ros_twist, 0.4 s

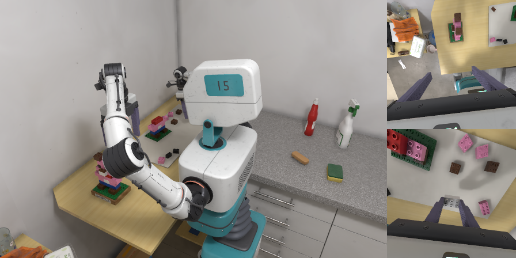R 458 -535 89, -17 -2 -98, 11 -99 0, 46. L 331 173 379, 0 0 -100, 0 -100 0, 128. Base. Camera -286 838 1004, 39 -74 -55, -89 -46 0

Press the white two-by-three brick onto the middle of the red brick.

right_twist: {linear: {x: 0.138, y: 0.199, z: 0.106}, angular: {x: 0.00, y: 0.01, z: 1.87}}
right_gripper: {position: 0.037}
left_twist: {linear: {x: 0.000, y: 0.000, z: 0.000}, angular: {x: 0.00, y: 0.00, z: 0.00}}
left_gripper: {position: 0.128}
cmd_vel: {linear: {x: 0.000, y: 0.000}, angular: {z: 0.000}}
